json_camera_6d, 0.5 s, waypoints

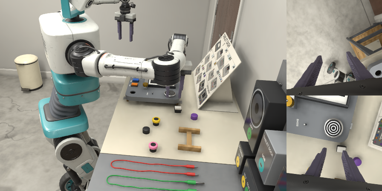R 141 -4 1216, -3 85 52, 100 6 -3, 45. L -116 -375 1717, -2 86 52, 90 24 -36, 70. Base. Camera 720, 2 -85 -52
{"right": {"position": [0.141, -0.004, 1.216], "rotation": [0.055, -0.521, 0.852, 0.998, 0.056, -0.031], "gripper": 0.045}, "left": {"position": [-0.116, -0.375, 1.717], "rotation": [0.434, -0.458, 0.776, 0.901, 0.241, -0.361], "gripper": 0.070}, "base": [0.000, 0.000, 0.000]}

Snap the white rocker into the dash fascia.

{"right": {"position": [0.165, 0.025, 1.222], "rotation": [0.050, -0.516, 0.855, 0.998, 0.045, -0.031], "gripper": 0.045}, "left": {"position": [-0.116, -0.375, 1.717], "rotation": [0.434, -0.458, 0.776, 0.901, 0.241, -0.361], "gripper": 0.070}, "base": [0.000, 0.000, 0.000]}
